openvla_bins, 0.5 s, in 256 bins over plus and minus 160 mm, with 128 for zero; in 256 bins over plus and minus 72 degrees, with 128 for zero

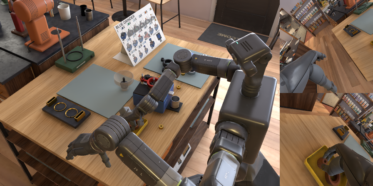R -61 194 1427, 2 74 68, -98 -12 15, 15, tips 15 32 124, 24 62 125, 6 62 125, -10 42 56, -22 41 51. L -152 205 865, 2 73 68, 90 29 -34, 96, tips 15 12 123, 21 -106 124, 4 -106 125, -13 -107 122, -28 -104 102. Base. Camera 1142, -2 -73 -68

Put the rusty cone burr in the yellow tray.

129 118 120 128 128 128 61 128 116 131 129 136 130 128 135 129 128 128 128 128 128 128 128 128 128 128 128 128 255 128 128 128 128 128 128 128 128 128 128 128 128 128 128 128 128 128 128
